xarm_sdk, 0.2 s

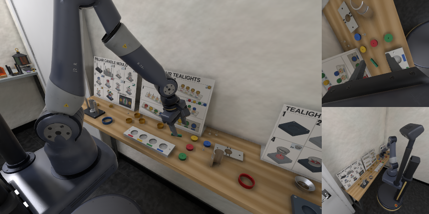R 389 -247 127, 28 -19 -94, -95 12 -30, 61. Base. Camera -91 -452 535, 73 46 -51, 54 -84 1
arm.set_servo_cartesian([389.3, -247.5, 126.8, -162.2, -8.4, -100.0])
arm.set_gripper_position(471)
base.move(0.0, 0.0, 0.0)

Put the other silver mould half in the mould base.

arm.set_servo_cartesian([389.6, -312.9, 121.0, -170.1, -4.3, -110.2])
